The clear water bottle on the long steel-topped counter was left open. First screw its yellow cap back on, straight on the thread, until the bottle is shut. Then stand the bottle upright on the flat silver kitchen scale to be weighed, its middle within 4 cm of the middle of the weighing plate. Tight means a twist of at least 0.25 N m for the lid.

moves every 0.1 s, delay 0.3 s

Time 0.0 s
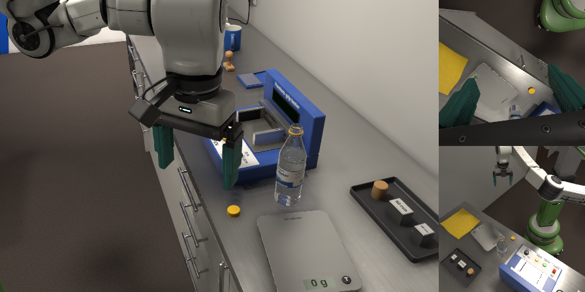C535 R493593362500600500411500546094e484549446

hold
R501502503500498500500
R502505508500494500495
R505512516500488500500
R508518525500482500491
R510524534500476500500
R512528540500471500495
R513531543500469500500
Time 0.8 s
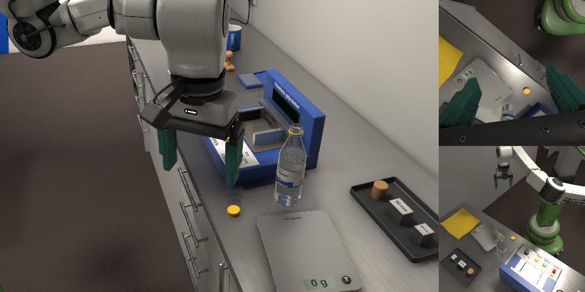C535 R495598368500600500405500530085e486550453

R513531544500469500496
R513531544500469501500
R513531544500468501494
R513532544500468500500
R512533543500468500492
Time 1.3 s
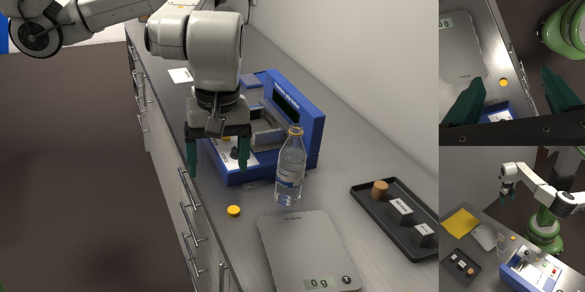C535 R502614391500600500403500476076e491553476

R512535540500468500500
R511537537500469500493
R510541533500471500500
R508544528500473500497
R506544521500479500500
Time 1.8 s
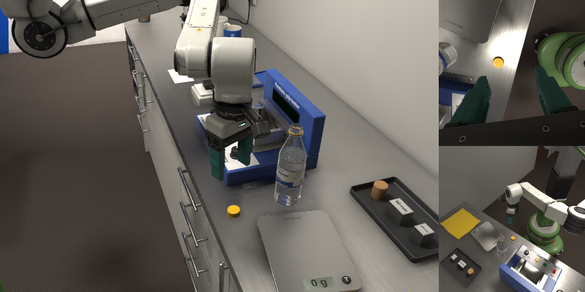C535 R509633413500600500433500426055e490558495

R504541514500486500500
R502532508500492500500
R501522503
R500512501
hold
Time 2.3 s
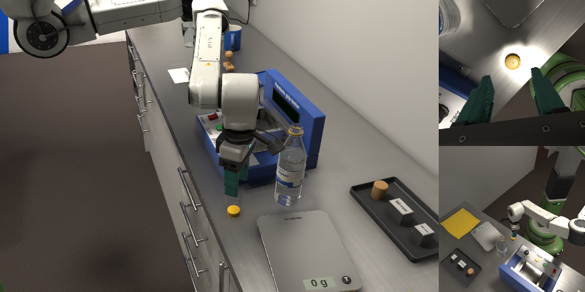C535 R512654423499600500462499408052e490569502

hold
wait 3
R501499499
hold
hold
R499500500
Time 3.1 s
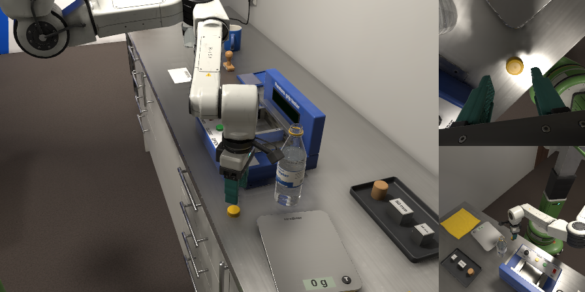C535 R512657423500600500462499408052e490571502

R499503500
R498507500
R498513499
R497518499
R497520499
R498519499500500499497
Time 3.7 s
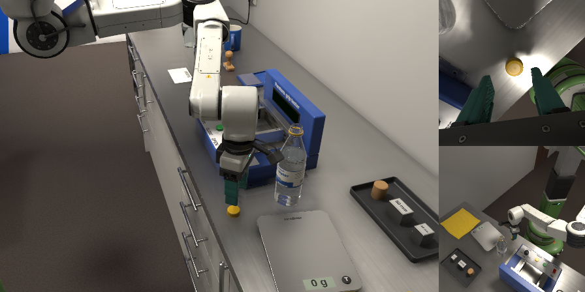C535 R512659423500600500462499408052e491573501

R498517500
R499514500
R500510500
R500506499
R500503500
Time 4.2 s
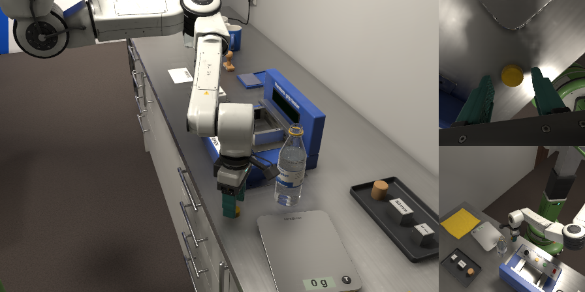C535 R511669422500600500462500407052e491579500

hold
hold
R500499500500500500469
hold
hold
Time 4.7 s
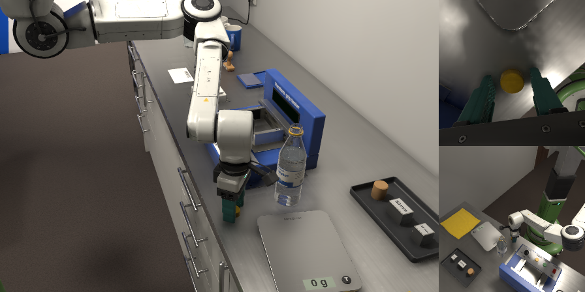C535 R511671422500600500462500408049e491580500

hold
hold
hold
hold
hold
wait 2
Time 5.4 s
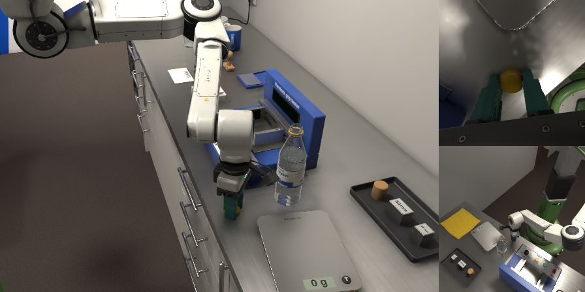C535 R511671422500600500462500408031e491580500

R499494500
R500486500
R501474500500496500500
R503464501500491501500
R506454503500482501500
R510449504501473500500
R513447505501465500500
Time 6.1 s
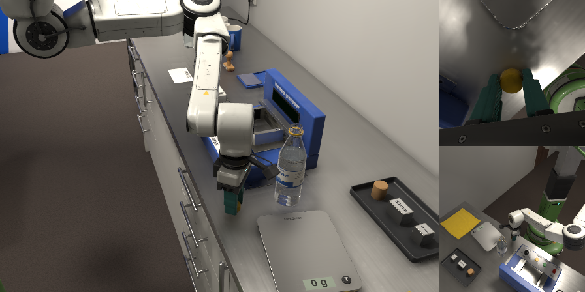C535 R511664422500600500466500406031e491574501

R514447505500460500500
R515447506500457500500
R517448506500457501500
R522452508500457501500
R526458511500457500500
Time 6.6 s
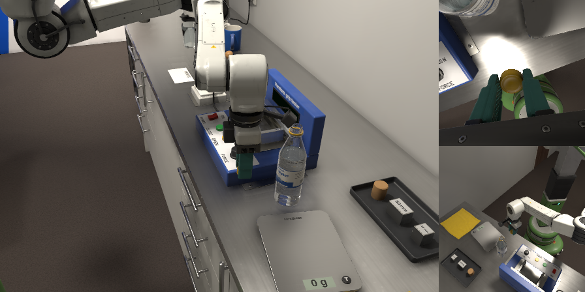C535 R517637425501600500523500403031e488558504

R532468512500457500500e498491496
R536478513500458500500e503503495
R536490514501461500500e504505492
R532498513501466500500
R525504510500474500500
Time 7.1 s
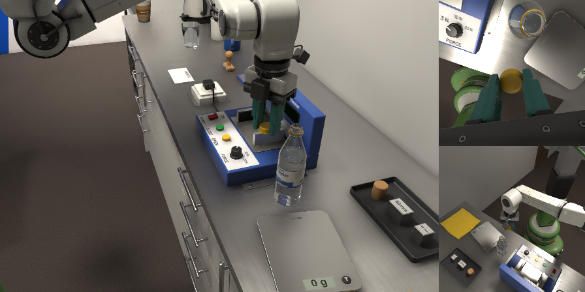C535 R531615430500600499586500449031e486549502

R518505507500483499500
R511505505500492499500
R505504502
R502502500500500500500
hold
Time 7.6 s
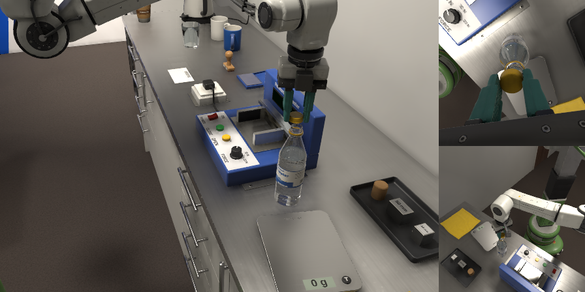C535 R545615435500600500600500495031e487551499

hold
hold
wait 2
R498500499
R497501498
R497502497
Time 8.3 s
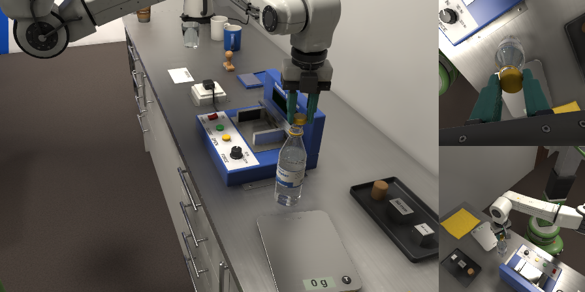C535 R546616435500600500600500496031e487551499

R497503497
R498504498
R499505499
R499506500
R500506500
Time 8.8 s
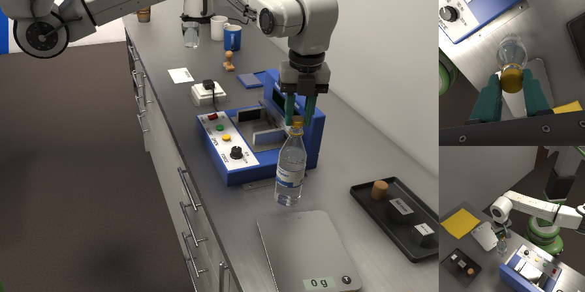C535 R544617434500600500600500496031e487552499

R500505500
R500503500
hold
R500501500
hold
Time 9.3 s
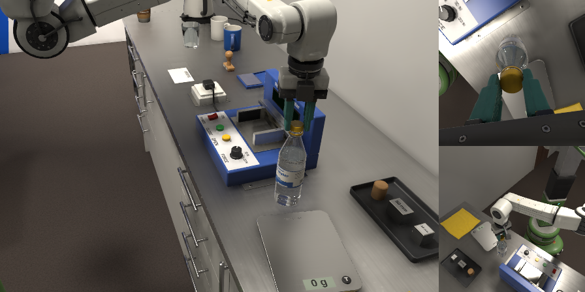C535 R544620434500600500600500496031e488553499

R499501500
hold
R499503500500506500500
R500505500500517501500
R500508500500529501500
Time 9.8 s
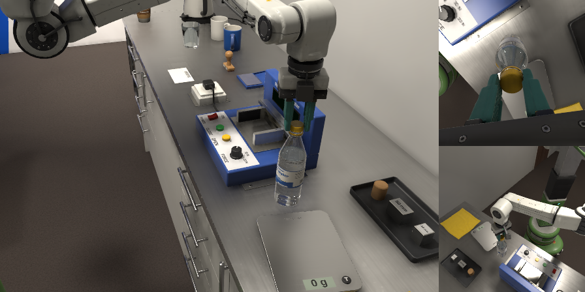C535 R544620434501600500600499495031e488553499

R499511500500537501500
R499514501500542500500
R499517501500544501500
R500519501500544501500
R500520501500543501500
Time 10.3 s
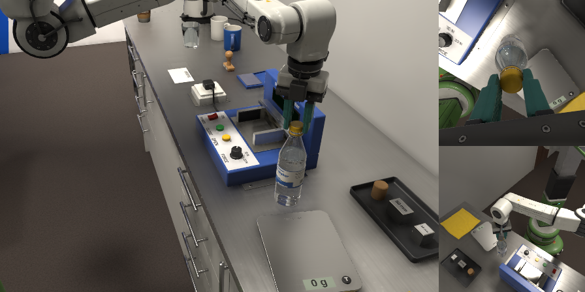C535 R544620434501600500584499446031e488556500

R500521501500543500500
R499521501501544500500
R499521501501544501500
R500520501500543501500
R499520500500543501500
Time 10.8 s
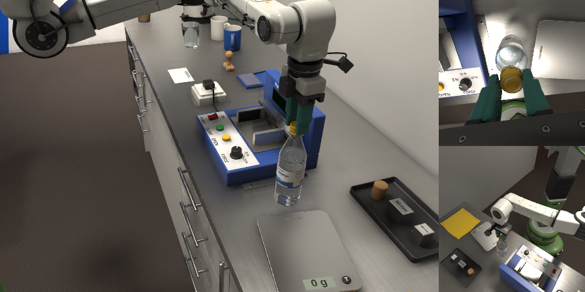C535 R544620434501600500521500402031e489559500

R499521501500544501500
R499521501500544501500
R500521501501544501500
R500521500501543501500
R499521500501543501500
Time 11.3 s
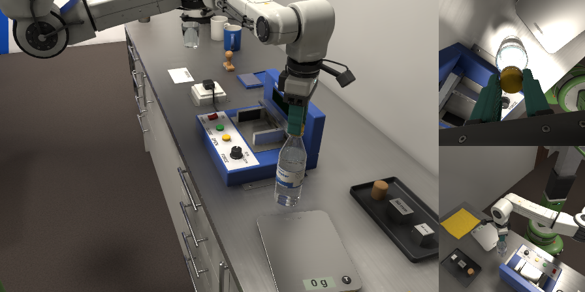C535 R544620434501600499445500416031e489562501

R499521501500544501500
R499521501500544501500
R499521500501544501500
R499521500501543501500
R499521500501543501500
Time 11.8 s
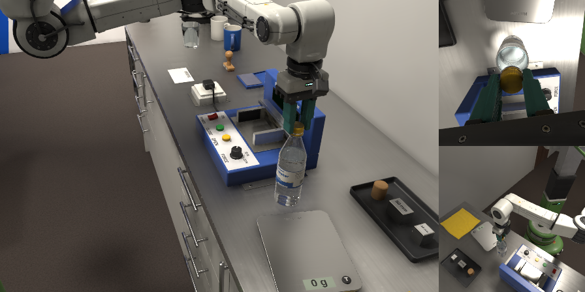C535 R544620434501600499402501480031e490564501

R499521500501544501500
R499521500501544501500
R499521500501543501500
R499521500500542501500
R499522500500539501500
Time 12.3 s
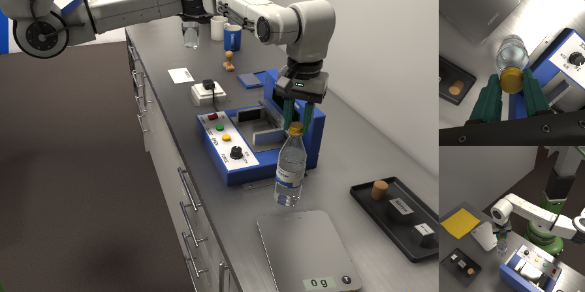C535 R545621434501600500417501555031e490566501

R499521500500534501500
R498521500501529501500
R498521500501526501500
R498521500500525501500
R499522500500525501500
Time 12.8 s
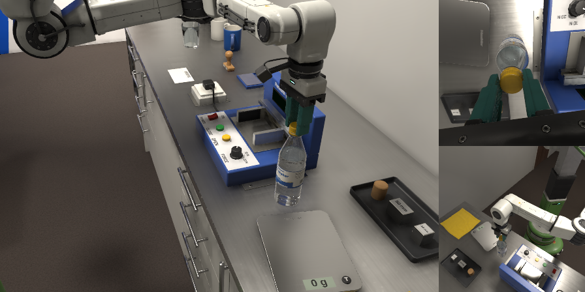C535 R545621434501600500467500595031e490567501

R498522500500522501500
R498522500500516501500
R498522501501511502500
R501500500500500500500
hold
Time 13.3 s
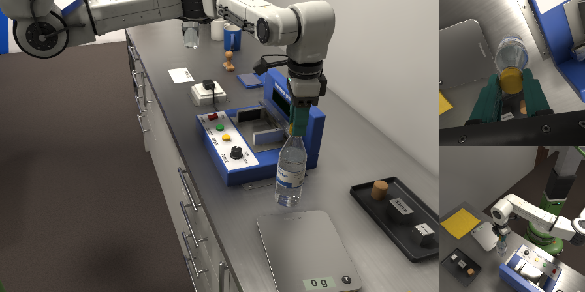C535 R545621434502600499504501600031e490568501

hold
hold
hold
R499497500
R499492500
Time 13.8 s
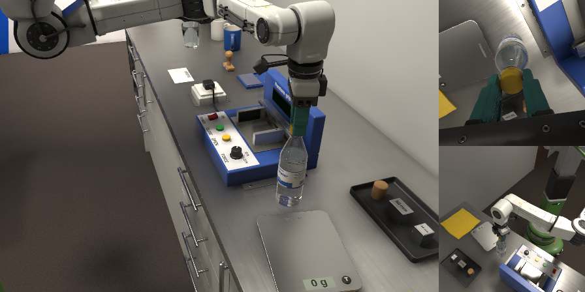C535 R545621434502600499504501600031e490568501

R500484498
R501480494
R501480486
R502481478
R502487467
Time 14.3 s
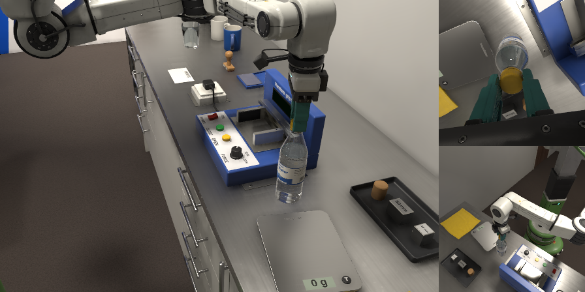C535 R545616433502600499504501600031e490565500

R503494461
R503498456
R503500456
R503502457
R503504461
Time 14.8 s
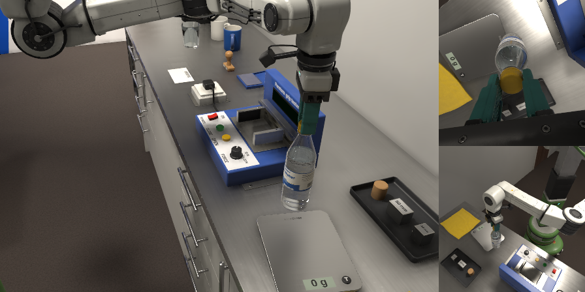C535 R546611416501600500504500600031e492562483

R502506469
R501509478
R501509488
R500508495
R500505499
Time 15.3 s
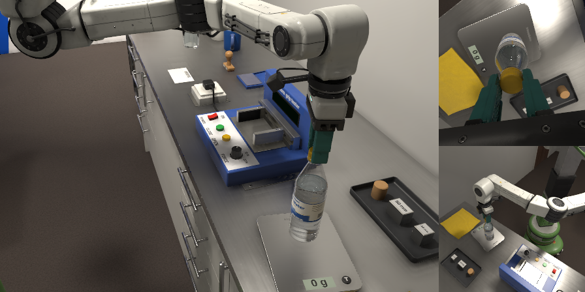C535 R548614398502600499504500600031e492565464

hold
hold
R500498500
hold
hold
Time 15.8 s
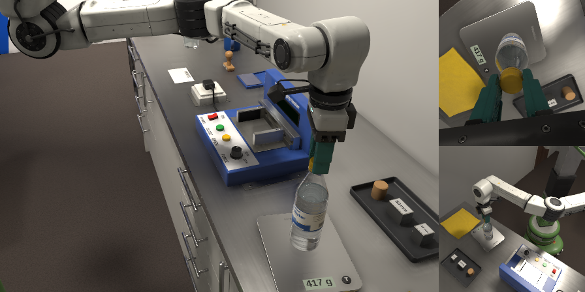C535 R548616396502600500504500600031e492566463

hold
R500500500500500500515
hold
hold
hold
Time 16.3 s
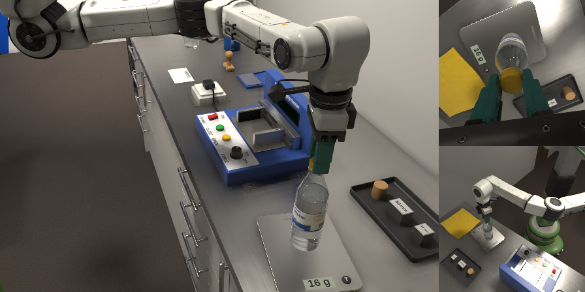C535 R548616396502600499504501600031e492566463

hold
hold
R499498500500500500504
R499495500
R499488500500500500510
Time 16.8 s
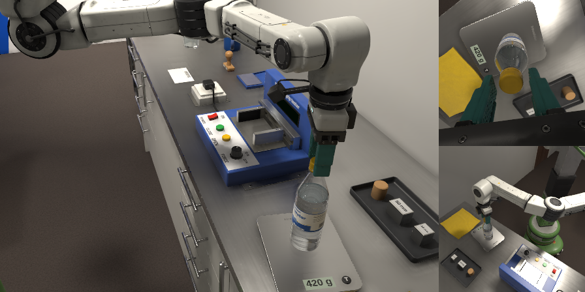C535 R548616396502600499504501600046e492566463

R499477500
R496467502500500500507
R491462505
R486462508
R483465509
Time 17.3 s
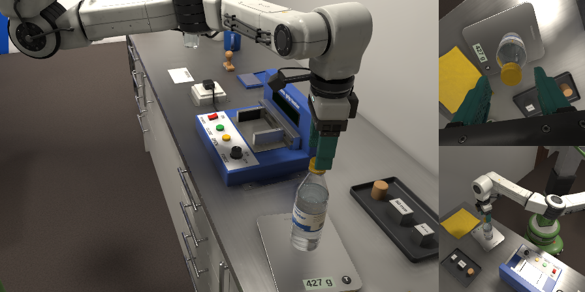C535 R547607396502600499504501600066e491561462

R483471509
R487479507
R492488504
R496495502
hold
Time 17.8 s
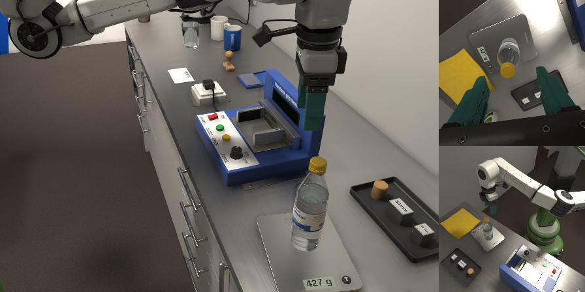C535 R539591401502600499504501600066e490551470

hold
hold
hold
hold
hold
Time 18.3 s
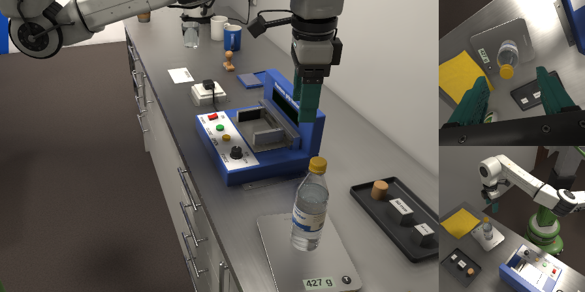C535 R538589401502600499504501600066e490551470

hold
hold
hold
hold
hold
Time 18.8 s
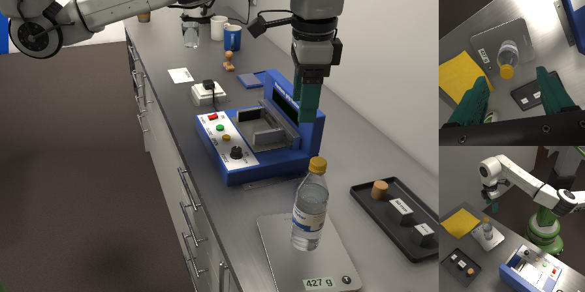C535 R538590401502600499504501600066e490551470

done
